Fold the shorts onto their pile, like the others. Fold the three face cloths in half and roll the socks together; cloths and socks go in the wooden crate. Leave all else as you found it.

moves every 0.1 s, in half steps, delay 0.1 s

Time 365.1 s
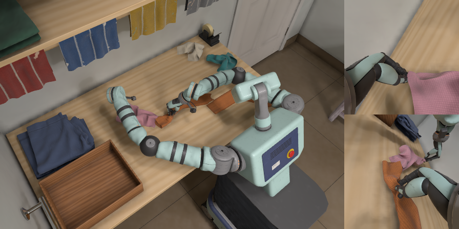C556 R506807457500600500400500505000t519544601i519555608m504531599e590778498 L438804477500600502525502403000t511467605i518459605m504466603e483774393

L532504544500514500500
R504498498 L535504541500514500500
R504498498 L536502538501512502500
L536502535501510502500
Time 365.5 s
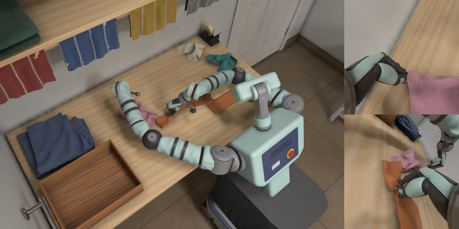C556 R506807457500600500400500505000t519544601i519555608m504531599e590778498 L445807487500600502514502401000t511466605i518460605m504466603e485776401

R504498498 L536502535500510500500
L535500532500510500500
R503500501 L533500528500510500500
L532498526500510500500
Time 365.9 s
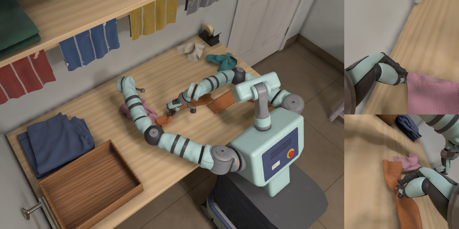C556 R506808457500600500400500505000t519544601i519555608m504531599e590778498 L452808495500600502506502400000t511466605i518460605m504466603e487777407

L531498525500508500500
L529498521500506500500
L526498516500506500500
L518496509
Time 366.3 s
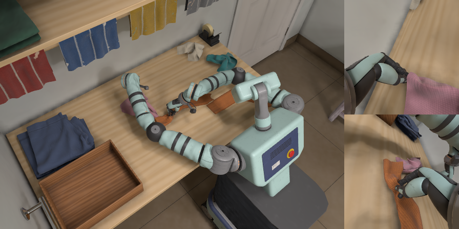C556 R506808457500600500400500505000t519544601i519555608m504531599e590779498 L458808500500600502500502400000t511466605i518460605m504466603e489778412

hold
hold
hold
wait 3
L504496495
